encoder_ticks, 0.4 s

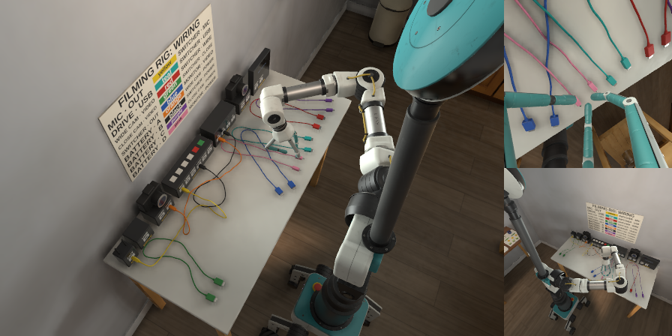R joints 119 67 -116 106 -82 103 5, 403 -369 63, -31 -19 -93, -80 -48 37, 23, tips 0 -29 167, 11 7 200, -11 7 200. Torso joints 248. Base. Camera 146 500 1367, 25 -47 -85, -88 -47 0
3399,2816,726,3254,1111,3218,2107,23,0,-29,167,11,7,200,-11,7,200,248,0,0,2048

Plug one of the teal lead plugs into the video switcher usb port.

3403,2902,718,3242,1104,3237,2164,23,0,-29,167,11,7,200,-11,7,200,248,0,0,2048
